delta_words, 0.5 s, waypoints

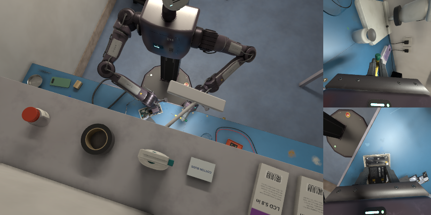R -42 1437 417, 9 100 4, 35 1 -94, 50. L 140 1290 307, -46 57 -67, -51 -80 -33, 8. Base. Camera 1459, 0 96 28, 100 0 0

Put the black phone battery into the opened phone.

R right 0 tipaway 0 open 15 L right 0 close 8
